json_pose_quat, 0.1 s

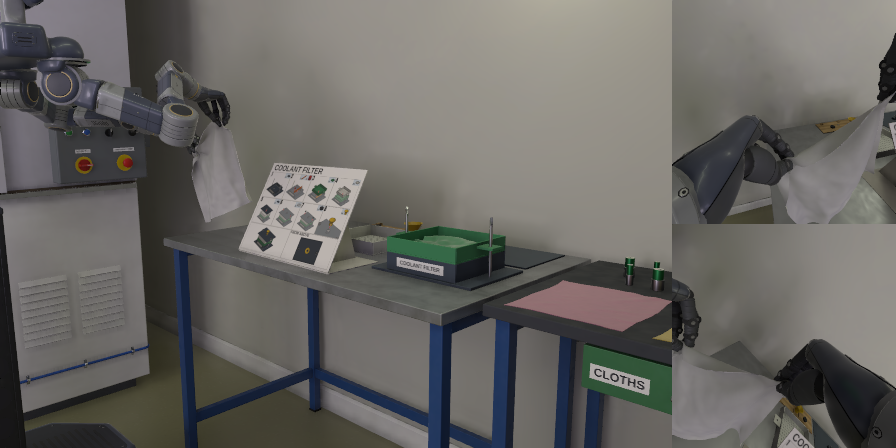R 595 -121 1256, 43 -3 -90, 88 23 42, 0, tips 13 43 124, 22 47 125, 3 49 127, -13 47 122, -27 49 109. L 596 43 1166, 32 -58 -75, -94 -10 -33, 0, tips 13 -39 124, 21 -51 126, 9 -54 127, -13 -47 122, -28 -49 109. Base. Camera -513 -1880 1270, 67 72 -17, 73 -68 -1
{"right": {"position": [0.595, -0.121, 1.256], "rotation": [0.183, 0.605, 0.764, 0.128], "gripper": 0.000, "thumb": [0.013, 0.043, 0.124], "index": [0.022, 0.047, 0.125], "middle": [0.003, 0.049, 0.127], "ring": [-0.013, 0.047, 0.122], "little": [-0.027, 0.049, 0.109]}, "left": {"position": [0.596, 0.043, 1.166], "rotation": [0.099, 0.657, -0.665, 0.342], "gripper": 0.000, "thumb": [0.013, -0.039, 0.124], "index": [0.021, -0.051, 0.126], "middle": [0.009, -0.054, 0.127], "ring": [-0.013, -0.047, 0.122], "little": [-0.028, -0.049, 0.109]}, "base": [0.000, 0.000, 0.000]}

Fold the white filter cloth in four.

{"right": {"position": [0.601, -0.113, 1.261], "rotation": [0.201, 0.609, 0.758, 0.116], "thumb": [0.022, 0.085, 0.096], "index": [0.017, 0.023, 0.111], "middle": [0.006, 0.034, 0.118]}, "left": {"position": [0.602, 0.038, 1.155], "rotation": [0.139, 0.663, -0.636, 0.370], "thumb": [0.021, -0.082, 0.098], "index": [0.018, -0.026, 0.113], "middle": [0.005, -0.039, 0.118], "ring": [-0.013, -0.048, 0.122]}}
